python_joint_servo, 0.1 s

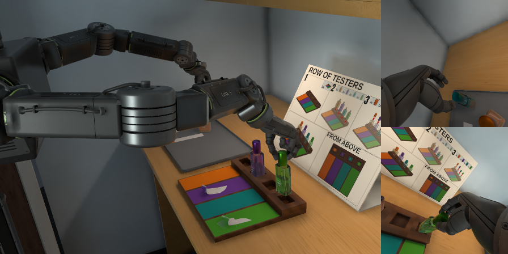R joints 87 27 -100 75 56 -59 68, 671 -127 158, 1 2 -100, 99 -11 1, 15, tips 13 26 105, 20 54 106, 5 53 105, -8 36 47, -18 35 43. L joints 94 56 -116 65 65 -53 72, 622 511 145, 0 0 -100, -68 -73 0, 38, tips 12 -14 104, 20 -65 105, 5 -65 105, -8 -34 56, -18 -33 50. Torso joints 753. Base. Camera 344 -901 604, 13 91 -39, 97 -19 -12
right.servo_j([1.527, 0.477, -1.752, 1.313, 0.977, -1.023, 1.191])
right.gripper.move(0.015)
right.move_thumb(0.013, 0.026, 0.105)
right.move_index(0.020, 0.054, 0.106)
right.move_middle(0.005, 0.053, 0.105)
right.move_ring(-0.008, 0.036, 0.047)
right.move_little(-0.018, 0.035, 0.043)
left.servo_j([1.644, 0.972, -2.027, 1.128, 1.132, -0.924, 1.253])
left.gripper.move(0.038)
left.move_thumb(0.012, -0.014, 0.104)
left.move_index(0.020, -0.065, 0.105)
left.move_middle(0.005, -0.065, 0.105)
left.move_ring(-0.008, -0.034, 0.056)
left.move_little(-0.018, -0.033, 0.050)
torso.move(0.753)
base.move(0.000, 0.000, 0.000)

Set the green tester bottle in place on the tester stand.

right.servo_j([1.525, 0.435, -1.768, 1.263, 0.952, -1.081, 1.308])
right.gripper.move(0.001)
right.move_thumb(0.014, 0.041, 0.100)
right.move_index(0.019, 0.045, 0.103)
right.move_middle(0.005, 0.047, 0.103)
right.move_ring(-0.008, 0.035, 0.048)
left.servo_j([1.647, 0.974, -2.026, 1.131, 1.132, -0.928, 1.252])
torso.move(0.751)
